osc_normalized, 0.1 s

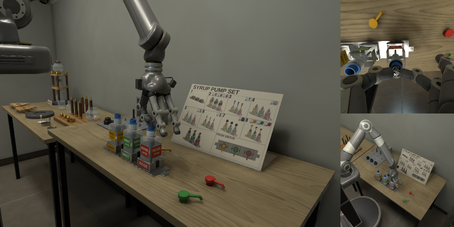R 442 -215 162, -4 -5 -100, 14 -99 4, 10, tips 0 -19 157, 30 95 176, 0 14 159, -30 103 174. Base. Camera 88 -882 381, 52 82 -23, 85 -53 3

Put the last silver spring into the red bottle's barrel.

[0.000, 0.000, 0.000, 0.000, 0.000, 0.000, 1.00, 0.000, -0.026, 0.010, 0.000, 0.000, 0.000, 0.000, 0.044, 0.025, 0.000, -0.013, 0.011, 0.000, 0.000, 0.000]
